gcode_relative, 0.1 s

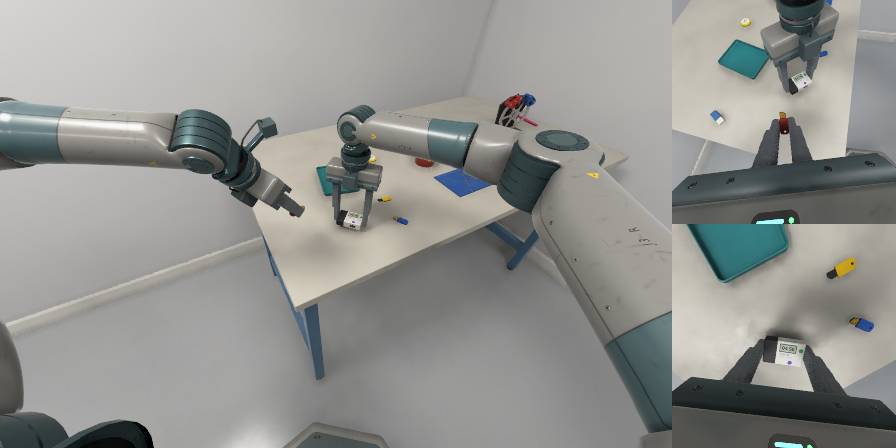R 665 61 826, -5 1 -100, -17 -98 0, 70. L 564 184 930, 46 -29 -84, -52 -85 0, 17. Camera 137 15 1324, 70 12 -70, 16 -99 0

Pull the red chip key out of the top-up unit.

T1 G91 G1 X0.3 Y0.4 Z-1.7 A0.0 B0.0 C0.0 S59.5
T2 G91 G1 X5.6 Y3.4 Z-1.6 A0.0 B0.0 C0.0 S0.1
